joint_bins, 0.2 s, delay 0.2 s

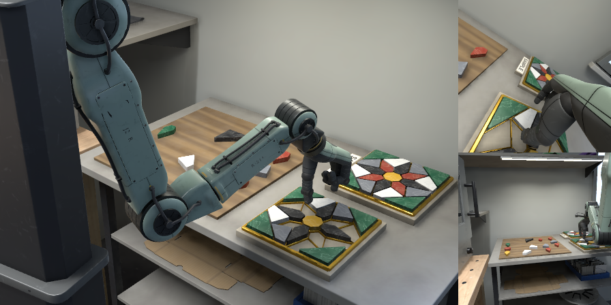R joints 31 9 108 5 -80 -7, 560 -252 64, 0 -1 -100, 92 -40 0, 44, tips 19 13 149, 19 99 150, 8 52 90, -13 48 80. Torso joints 735. Base. Camera -633 -633 821, 78 41 -47, 47 -88 1

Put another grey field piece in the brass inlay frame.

110 124 139 112 121 151 98 128 128 128 128 128 128 128 128 128 128 128 128 128 128 128 128
